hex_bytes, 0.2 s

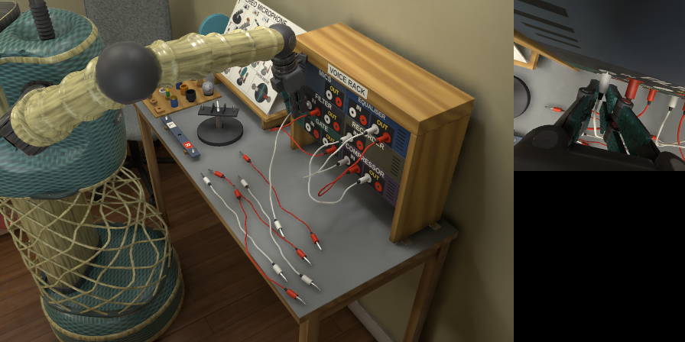R 93 807 1232, 23 96 13, 51 0 -86, 13. Camera 1827, -2 65 76, 100 3 0

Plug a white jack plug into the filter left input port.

83780E8157FF800804FFF
